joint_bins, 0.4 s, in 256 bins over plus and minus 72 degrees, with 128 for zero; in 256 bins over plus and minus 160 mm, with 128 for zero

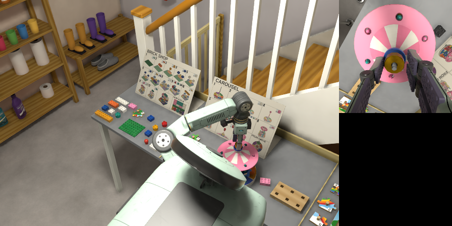R joints -77 114 65 110 58 103 -164, 607 99 225, 0 0 -100, 85 53 0, 39. Torso joints 571. Base. Camera -452 -335 1448, 59 45 -67, 56 -82 -6

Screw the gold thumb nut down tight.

128 128 128 128 128 128 128 46 128 128 128 128
